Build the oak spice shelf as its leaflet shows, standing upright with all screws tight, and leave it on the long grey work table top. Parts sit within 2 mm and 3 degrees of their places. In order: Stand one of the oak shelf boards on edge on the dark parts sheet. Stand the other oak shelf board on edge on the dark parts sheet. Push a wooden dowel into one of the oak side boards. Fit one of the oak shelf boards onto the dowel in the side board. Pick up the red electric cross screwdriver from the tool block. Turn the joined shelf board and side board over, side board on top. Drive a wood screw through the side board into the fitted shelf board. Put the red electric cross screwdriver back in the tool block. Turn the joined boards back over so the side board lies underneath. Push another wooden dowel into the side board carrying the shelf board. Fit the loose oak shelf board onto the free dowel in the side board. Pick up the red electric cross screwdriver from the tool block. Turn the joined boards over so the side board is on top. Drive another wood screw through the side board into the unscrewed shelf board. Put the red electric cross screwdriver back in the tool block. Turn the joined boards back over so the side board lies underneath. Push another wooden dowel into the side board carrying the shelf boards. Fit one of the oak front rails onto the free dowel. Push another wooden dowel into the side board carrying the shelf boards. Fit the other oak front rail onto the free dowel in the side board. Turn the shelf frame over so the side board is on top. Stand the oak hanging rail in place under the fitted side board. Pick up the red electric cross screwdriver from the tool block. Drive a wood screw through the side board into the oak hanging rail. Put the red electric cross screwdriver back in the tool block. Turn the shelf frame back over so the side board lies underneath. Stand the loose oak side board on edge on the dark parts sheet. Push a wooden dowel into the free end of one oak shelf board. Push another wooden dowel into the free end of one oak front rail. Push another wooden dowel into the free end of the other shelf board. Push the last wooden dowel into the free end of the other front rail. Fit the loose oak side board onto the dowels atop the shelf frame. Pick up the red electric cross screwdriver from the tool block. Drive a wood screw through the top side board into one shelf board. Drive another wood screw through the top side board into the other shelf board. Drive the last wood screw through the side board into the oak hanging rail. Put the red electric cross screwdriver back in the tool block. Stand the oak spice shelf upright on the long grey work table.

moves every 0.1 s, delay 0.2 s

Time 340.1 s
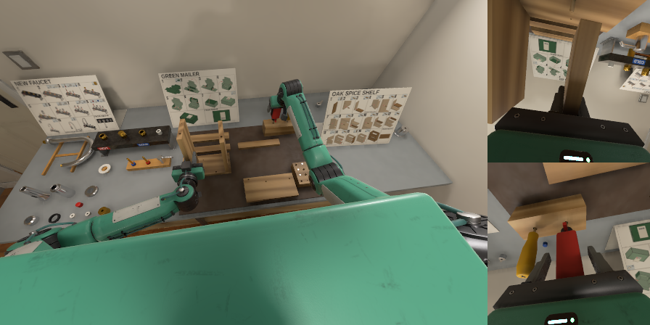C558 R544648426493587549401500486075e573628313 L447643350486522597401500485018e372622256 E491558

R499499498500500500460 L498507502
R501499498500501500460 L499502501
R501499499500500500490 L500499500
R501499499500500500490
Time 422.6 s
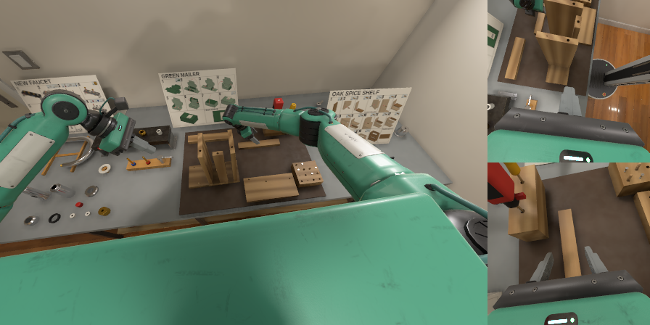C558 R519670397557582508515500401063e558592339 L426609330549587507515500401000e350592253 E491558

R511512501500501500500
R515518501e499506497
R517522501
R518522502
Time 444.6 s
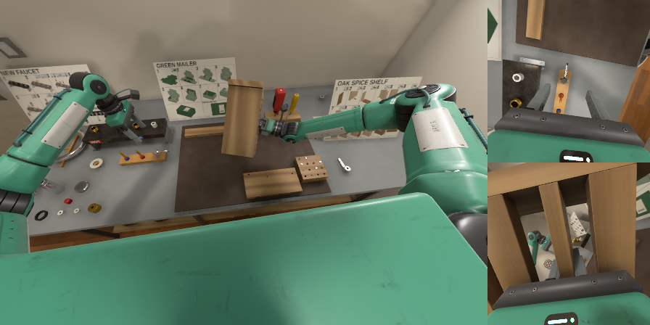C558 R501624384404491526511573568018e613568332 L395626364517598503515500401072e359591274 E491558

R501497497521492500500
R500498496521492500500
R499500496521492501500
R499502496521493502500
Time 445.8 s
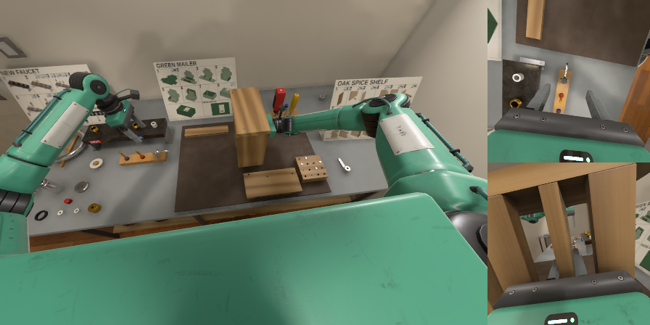C558 R502634382402486485485499599018e599579336 L395626364517598503515500401072e359591274 E491558

R500501499
R500500498
R500500498
hold
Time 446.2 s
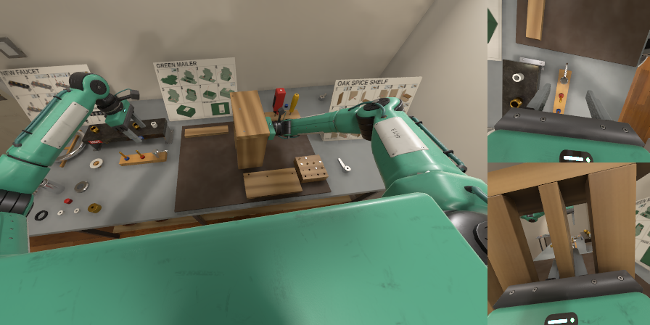C558 R502637383402486485485500599018e597581336 L395626364517598503515500401072e359591274 E491558

hold
hold
L508502505500500501500
L518506512500501502500
L531511521499501503500
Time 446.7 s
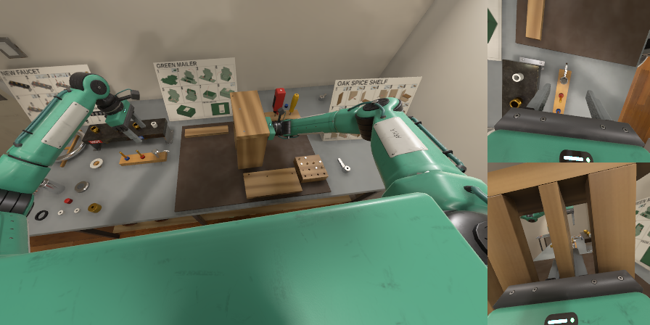C558 R502637383402486485485500599018e597581337 L395626364517598503515500401072e359591275 E491558

L539515528499500504500
L544517531500500504500
L544517531500500504500
L543517531500500504500e540501537
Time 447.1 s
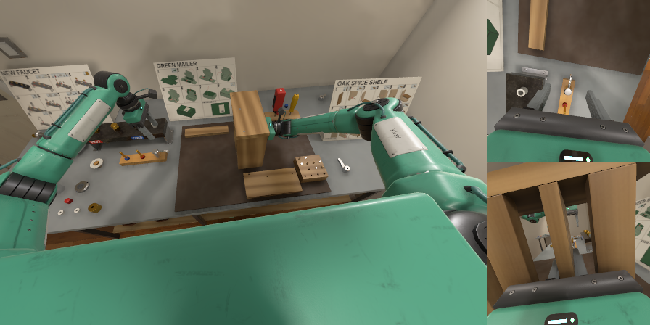C558 R502637383402486485485500599018e597581337 L407631373513599501514499401072e368594286 E491558

L543517531500500504500
L544516531501500504500
L544516531501501504500
L543517530500501504500
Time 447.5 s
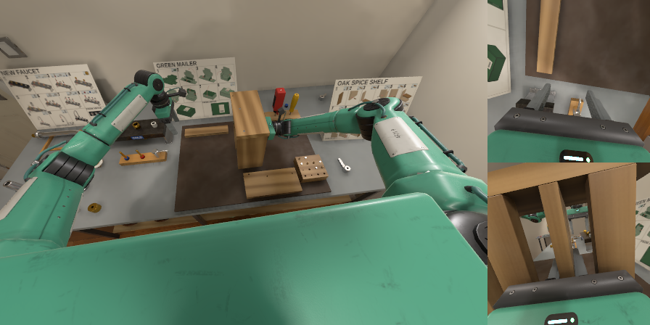C558 R502637383402486485485500599018e597581337 L425639387508600500514499401072e384595301 E491558

L543517531500500504500
L542517530501500504500
L538517528
L524518517501500501500
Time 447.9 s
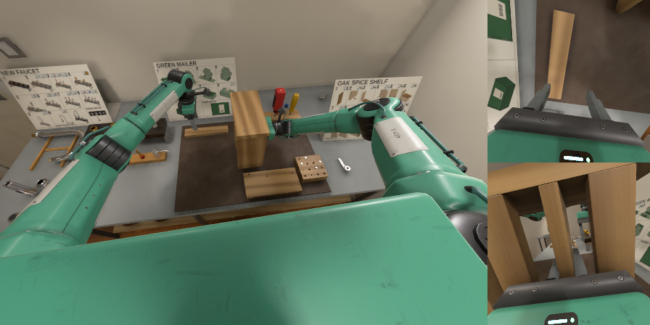C558 R502637383402486485485500599018e597581336 L443647400502600499514499401072e407593314 E491558

L510518506
L500514500
L498509498
L498504498
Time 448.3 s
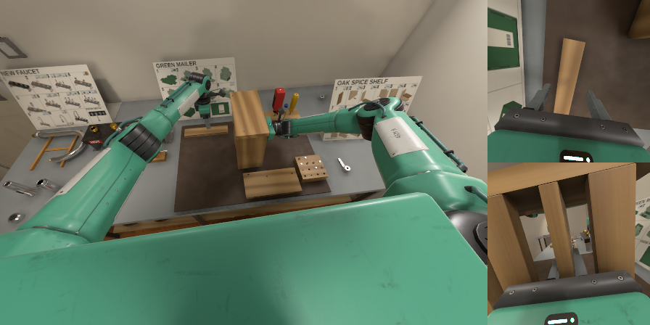C558 R501637383402486486485500599018e597581336 L454654409500600499514499401072e426590320 E491558

hold
hold
hold
hold
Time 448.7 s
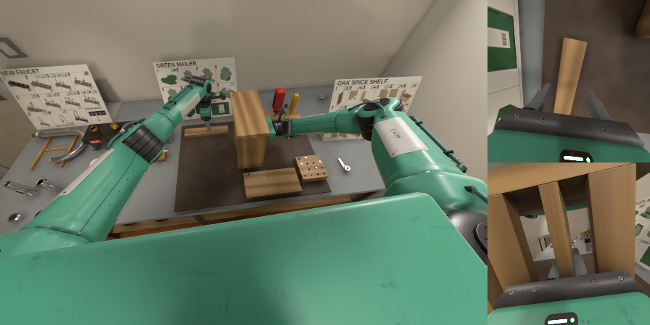C558 R502637383402486485485500599018e597581336 L454657409500600500514500401072e427591320 E491558

hold
hold
L497498497
hold
L497499497
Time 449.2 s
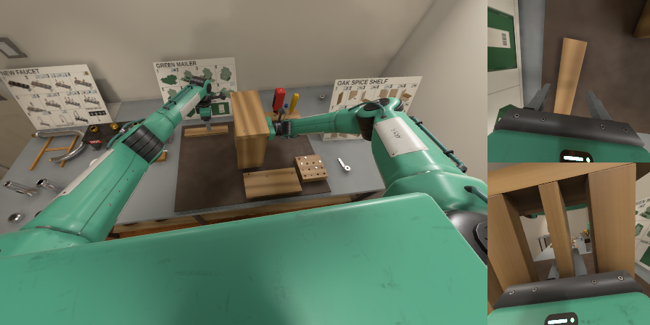C558 R502637383402486485485500599018e597581336 L454657409500600500514500401072e427591320 E491558

hold
hold
hold
hold
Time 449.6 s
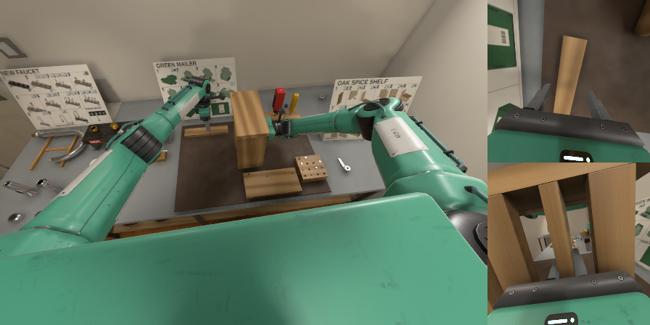C558 R502637383402485485485500599018e597581336 L454657408500600500514500401072e426591319 E491558

hold
hold
hold
hold
hold
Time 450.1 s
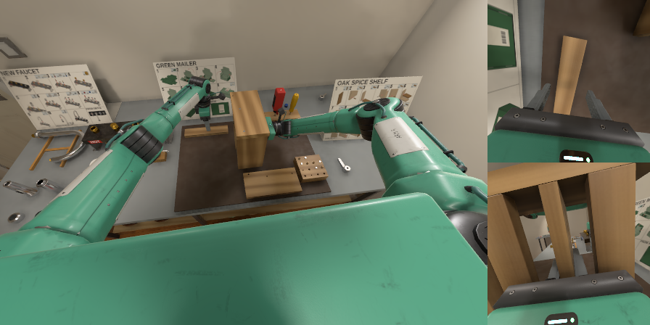C558 R502637383402485485485500599018e597581336 L454657408500600500514500401072e426591319 E491558

hold
hold
hold
hold
hold
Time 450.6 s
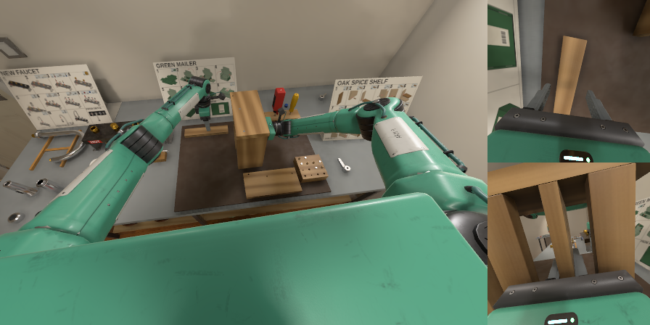C558 R502637383402485485485500599018e597581336 L454657408500600500514500401072e426591319 E491558

hold
hold
hold
hold
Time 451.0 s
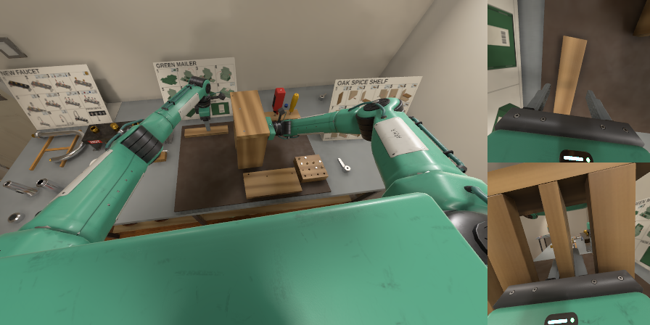C558 R502637383402485485485500599018e597581336 L454657408500600500514500401072e426591319 E491558

hold
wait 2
L497500498
L494502498
L489505498
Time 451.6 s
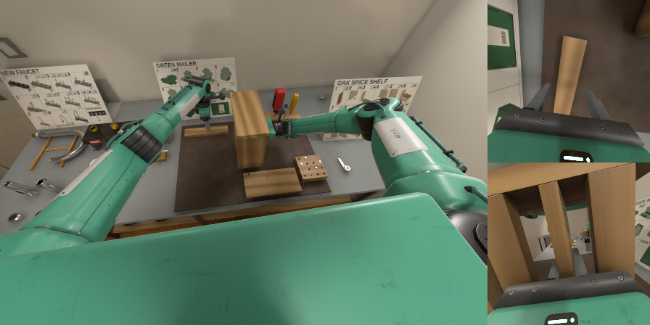C558 R502637383402485485485500599018e597581336 L454657408500600500514500401072e426591319 E491558

L487508498
L487512498
L489515498
L494521498
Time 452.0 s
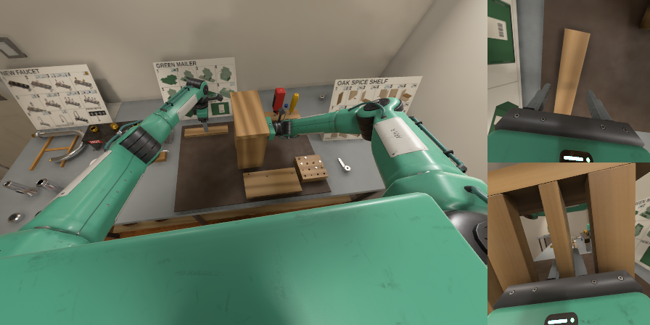C558 R502637383402485485485500599018e597581336 L450660408500600500514500401072e425592319 E491558

L497524498
L499520497
L499512497
L499506497
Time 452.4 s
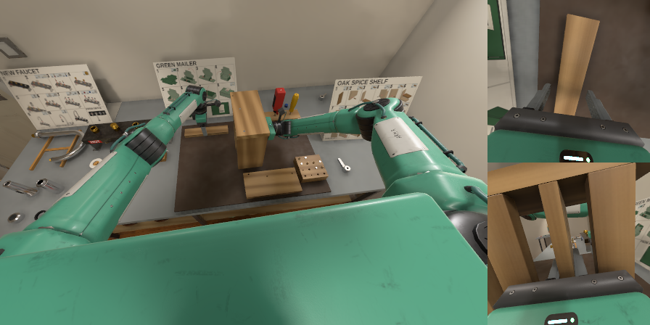C558 R502637383402485485485500599018e597581336 L447669409500600500514500401072e429593319 E491558

L499502497
hold
hold
L499500496500500500460
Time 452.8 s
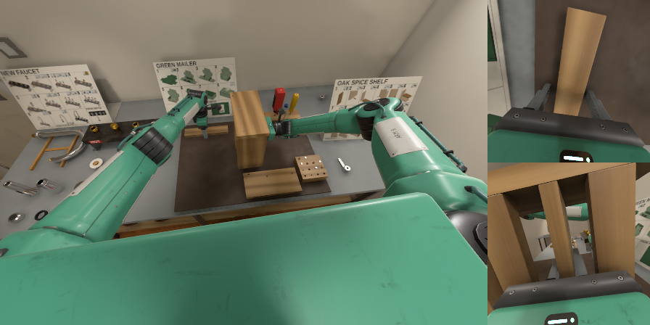C558 R502637383402485485485500599018e597581336 L447673409500600500514500401072e433593319 E491558

L499500496500500500460
L499500495499500500460
L499500495499500500490
L499500495500500500490
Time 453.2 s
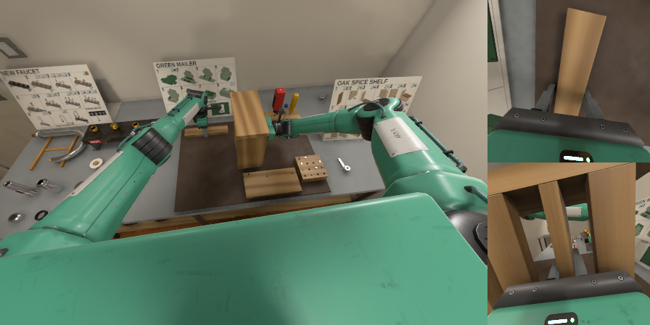C558 R502637383402485485485500599018e597581336 L447673409500600501513501401049e433593319 E491558

L499500495500500500490
hold
hold
hold
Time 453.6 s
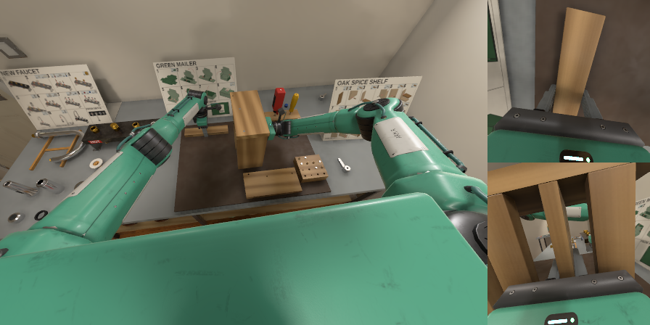C558 R502637383402485485485500599018e597581336 L447673409500600501513501401049e432593319 E491558

hold
hold
hold
hold
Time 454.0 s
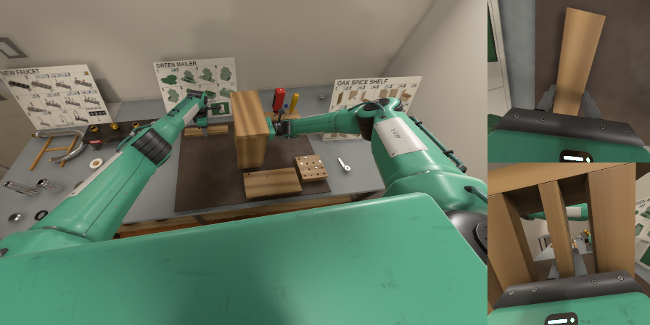C558 R502637383402485485485500599018e597581336 L447673409500600501513501401049e432593319 E491558

hold
hold
hold
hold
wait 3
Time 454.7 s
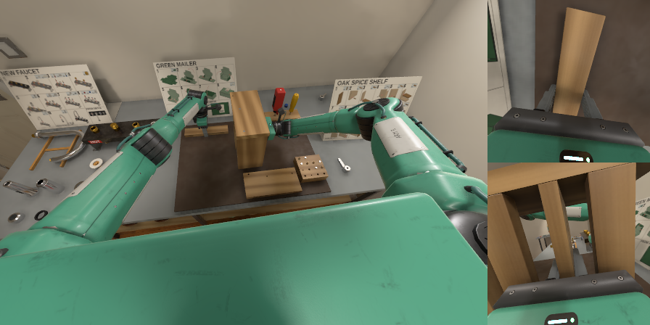C558 R502637383402485485485500599018e597581336 L447673409500600501513501401049e432593319 E491558

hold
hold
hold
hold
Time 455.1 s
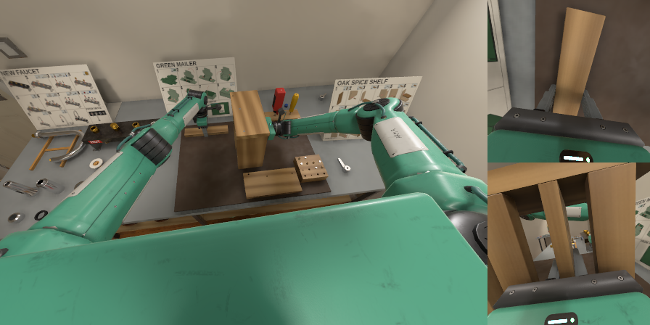C558 R502637383402485485485500599018e597581336 L447673409500600501513501401049e432593319 E491558

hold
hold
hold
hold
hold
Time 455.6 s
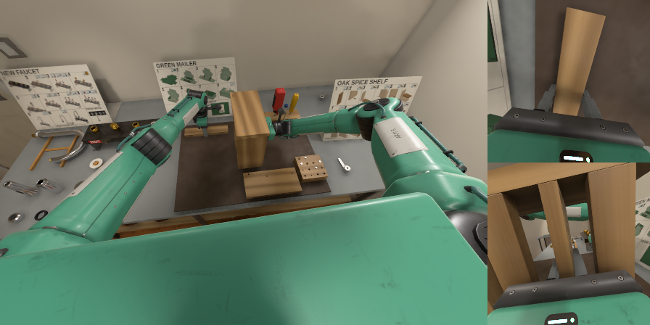C558 R502637383402486485485500599018e597581336 L447673409500600501513501401049e432593319 E491558

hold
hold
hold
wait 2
L499491496
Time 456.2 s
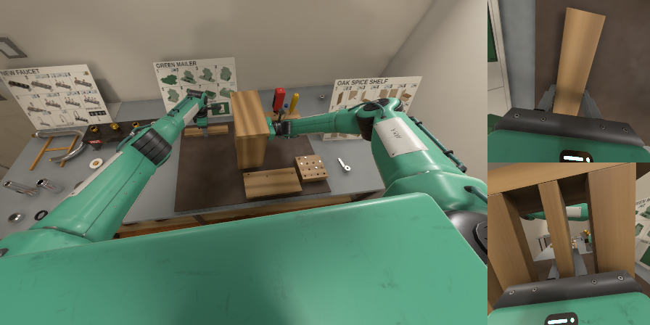C558 R502637383402486485485500599018e597581336 L447673409500600501513501401049e432593319 E491558

L499479496e488494501
L501462496500500499500
L504452495500500496500
L510457495502500485500
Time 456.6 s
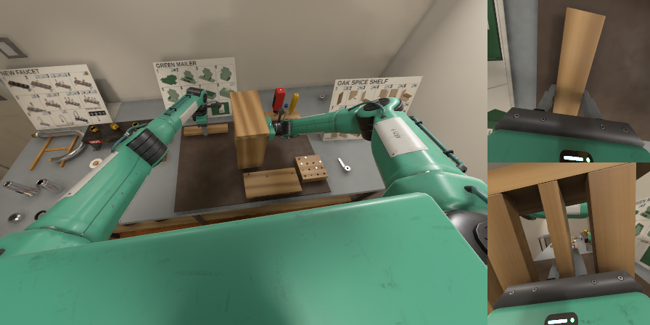C558 R501637382402486485485500599018e597581336 L447668408500600500513500401049e428594318 E491558

L515466495503500473500
L516471495504499466500
L516470496504499464500
L516469496505500463500e486517487
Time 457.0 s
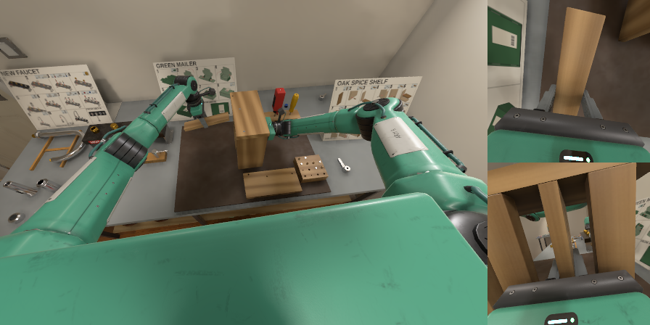C558 R502637383402486485485500599018e597581336 L452651407526597504513500401049e414595315 E491558

L517469496505500463500e492517487
L520476493505500463500e501523486
L525484491505500463500e511528486
L528489489505500463500e519529486
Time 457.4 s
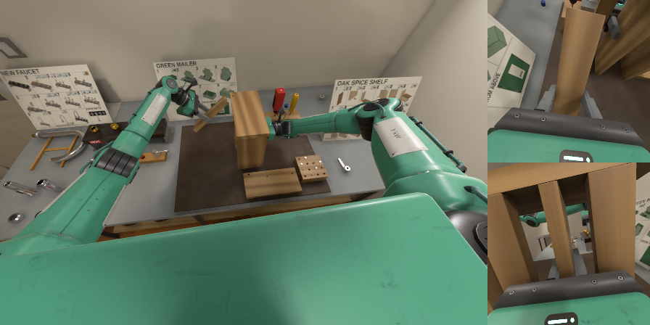C558 R502637383402486485485500599018e597581336 L459639406571570510514500401049e407603308 E491558

L528490488504500464500
L528493487504499465500
L527498487504499468500
L523507492503500480500
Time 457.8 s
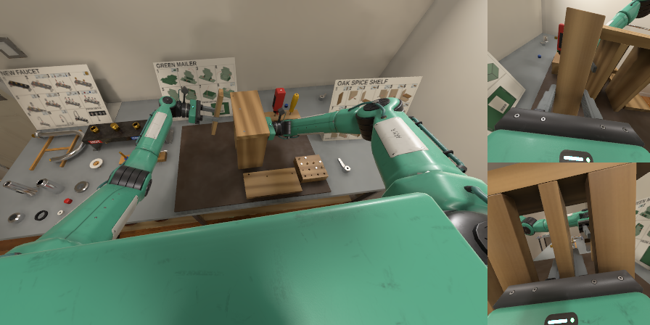C558 R502637383402486485485500599018e597581336 L471634402596524513514500401049e413615301 E491558

L518513497
L512512500
L508509499
L503504498
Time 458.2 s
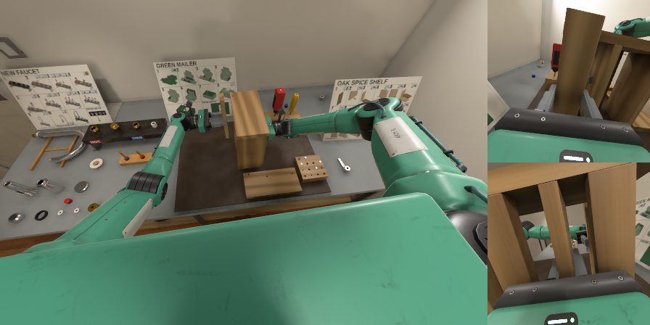C558 R501637383402486485485500599018e597581336 L480638400599500514514500401049e424621300 E491558

hold
hold
hold
R499498499 L500499499
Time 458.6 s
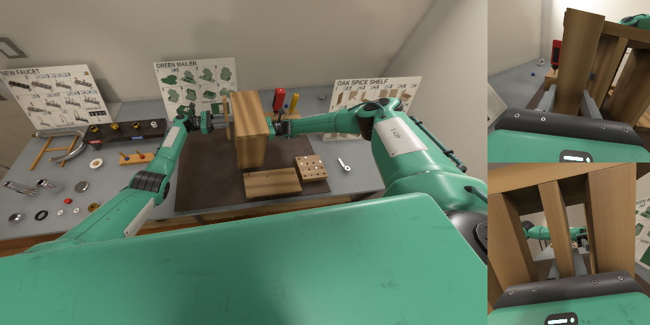C558 R502637383402486485485500599018e597581336 L481641400599500514514500401049e426620300 E491558

R499496499 L501499500
R499492499 L502500500500499499500
R499489499 L502500500
R499486499 L502500499
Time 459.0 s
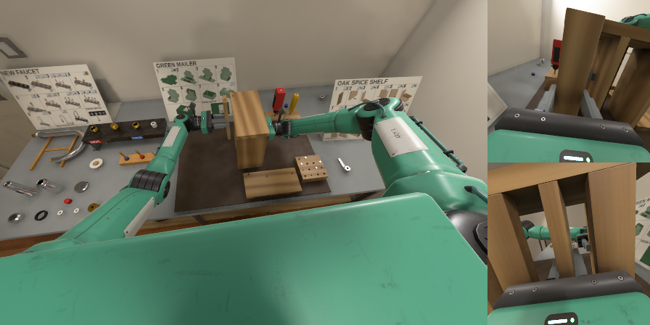C558 R502637382402486485485500599018e597581336 L482641400599500514514500401049e426620301 E491558

R499487498 L502499499500499500500
L503500498
R499494498498500500500 L505500499
L508500500
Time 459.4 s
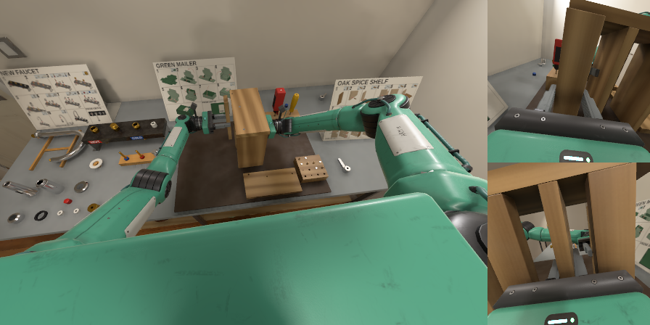C558 R502634382402487485485499599018e599579336 L483642401599500515515499401049e427620301 E491558

L510498500
R499496498498500501500 L512498499
L511498498
L508498498
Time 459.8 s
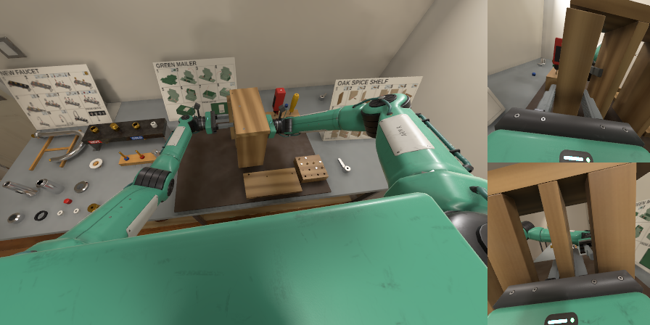C558 R502634382402487485485500599018e599578336 L487643402599500515515499401049e429619302 E491558

R498497498 L504499498
R498498498 L502499498
R499500498 L500500497
R499501498
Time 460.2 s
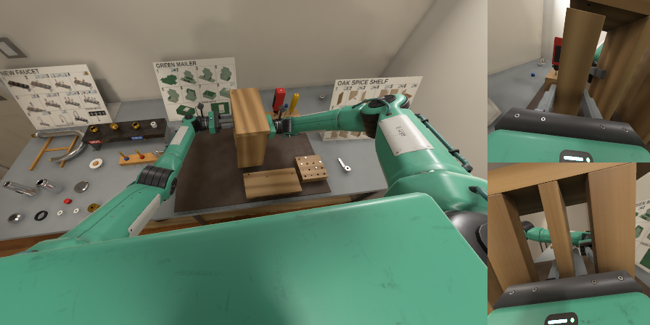C558 R501634382402486485485500599018e599579336 L490643402599500516516499401049e432618303 E491558

R499501498 L499499497
R499502498
R499502498
R499501498
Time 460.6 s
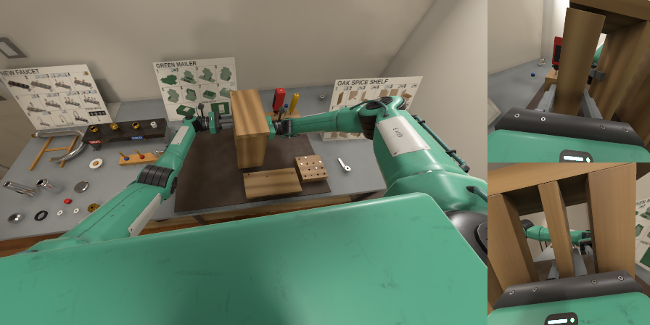C558 R502636382402486485485500599018e598580336 L490643403599500515515499401049e432617304 E491558

R499500499 L499499497
hold
hold
hold
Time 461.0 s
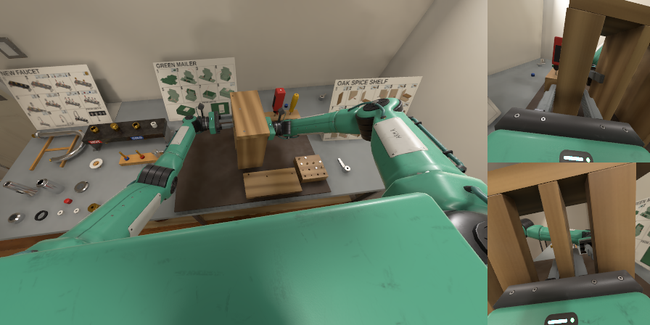C558 R502637383402485485485500599018e597581336 L490643403599500516516500401049e432617304 E491558

L499499497
hold
L499499496
hold
R499500499498500499500 L499499496
hold
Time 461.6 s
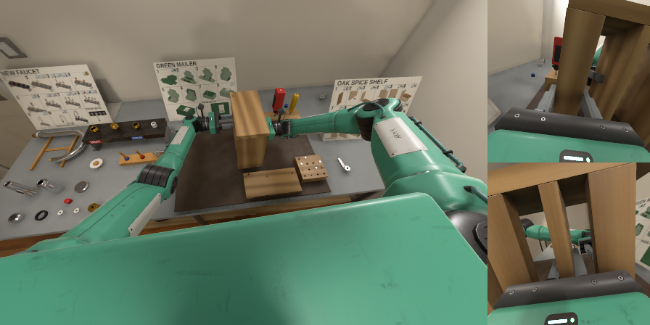C558 R501637383402485485485500599018e597581336 L490643403599500516516500401049e432618304 E491558

hold
hold
R500502499500501499510
R500502499500501499508
hold
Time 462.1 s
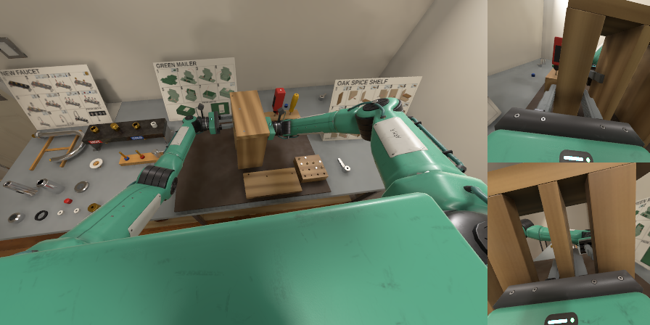C558 R501637383402486485485500599022e597581336 L490643403599499516516500401049e432618304 E491558

R506499499
R515501500
R528503503 L499499496499500500500
R538504504
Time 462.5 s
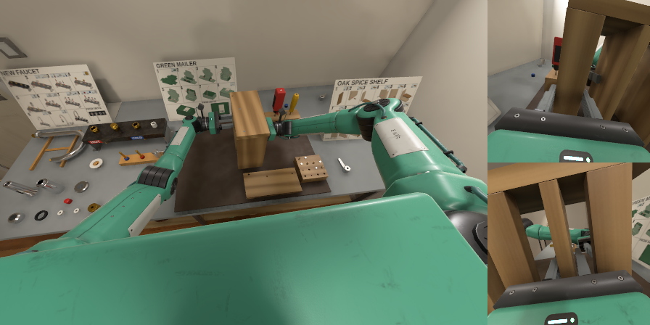C558 R504638383402486486486500599026e598581336 L490643403599499516516500401049e432618303 E491558

R542503505499501501500
R540501505497504502500
R533495506492511505500
R526488508487518509500
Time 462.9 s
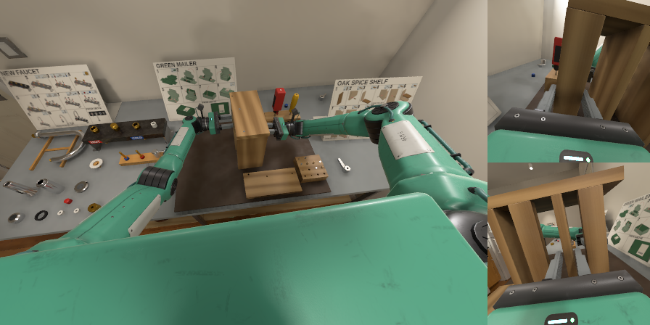C558 R519640385402485487487501599026e603582333 L490643402599499516516500401049e432618303 E491558

R520481509481525512500
R516477510476529515500e537500474
R515475509472530517500e534499474
R515476508470528519500
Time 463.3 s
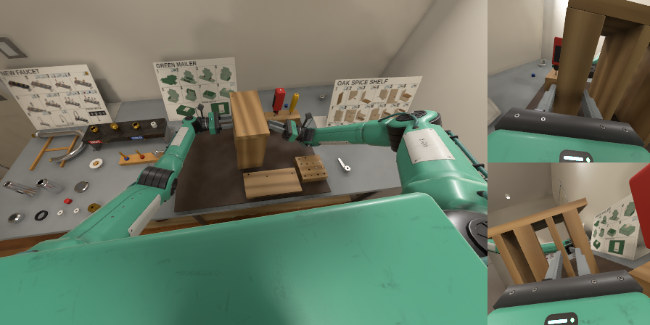C558 R530634390406472521515524596026e616583326 L490643402599499516516500401049e432618303 E491558

R516477508469524521500
R516478507468521523540
R516478506468519526540
R516479505469517529540e511496489
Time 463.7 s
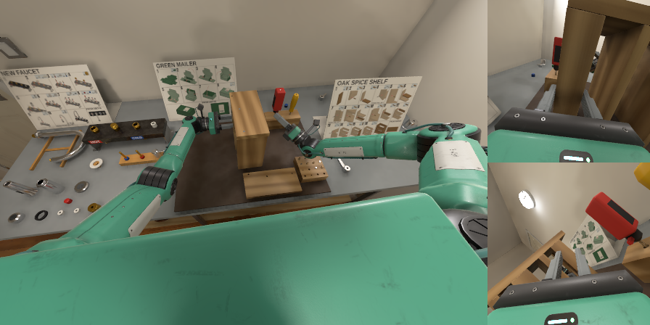C558 R537625394432469567533569565026e630582314 L490643403599499516516500401049e432618303 E491558

R516480504470515531528
R515480504472514532500
R516481503473514533500
R515481502475515535500e504492499
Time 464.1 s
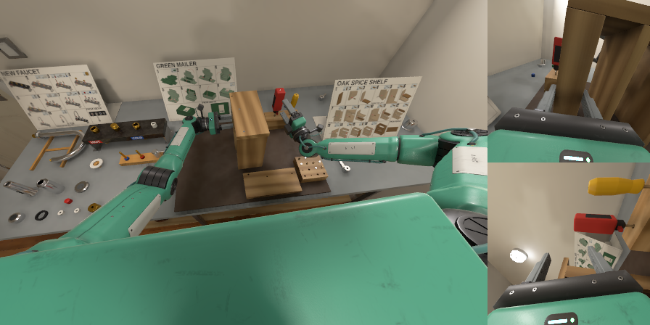C558 R544617396462484591506598520075e636581308 L490644403599499516516500401049e432618303 E491558

R515481501476516535500e503490501
R514481501476516535500e501490502
R509487505476517534500e496492508
R503495510475519532500e488495517
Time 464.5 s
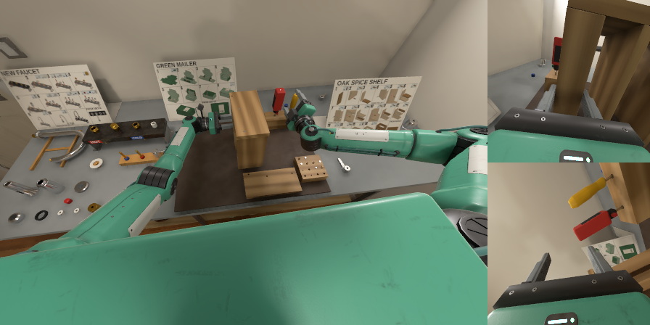C558 R551609398486507599457589488075e639577306 L490643403599499516516500401049e432618303 E491558

R496501516472520530500e482495524
R493504518470519529500
R490506518468518527500
R489507516466517525500
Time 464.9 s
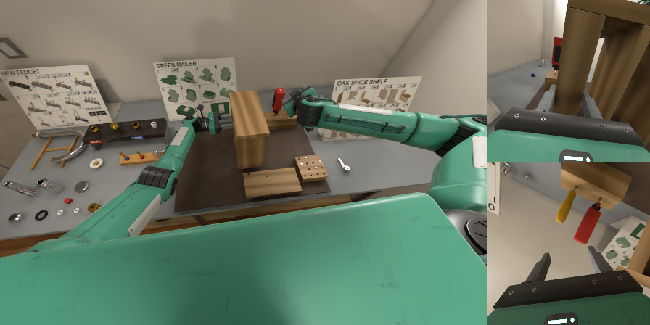C558 R552607403502542591417551478075e635574312 L490643403599499516516500401049e432618303 E491558

R487511516467513522500
R486518517469509518500
R488522516479505512500
R492521514491502505500
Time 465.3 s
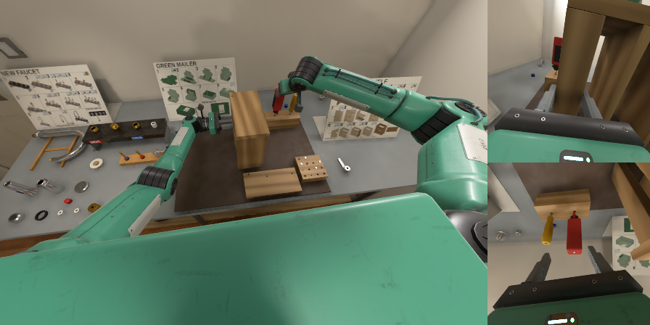C558 R548612411498579561402509484075e625573322 L490643402599499516516500401049e432618303 E491558

R496517510
R498510505
R498504501
hold
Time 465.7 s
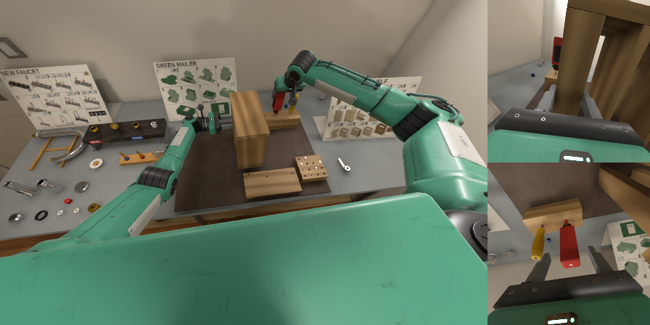C558 R545620417493587550401500487075e618576327 L490643402599499516516500401049e432618303 E491558

R499499499
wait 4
R498498498
R497498498
hold
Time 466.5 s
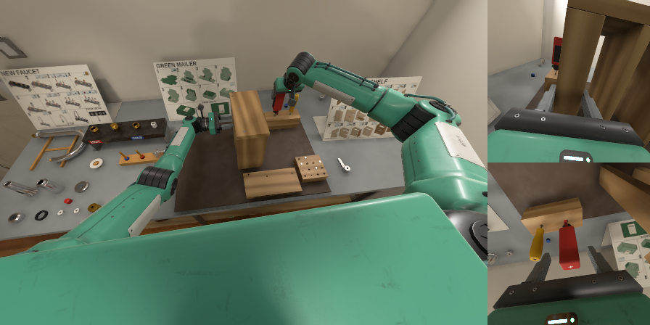C558 R545621418493586550401500487075e617576327 L490643402599499516516500401049e432618303 E491558

hold
hold
R500500500
R500502502
R500506504
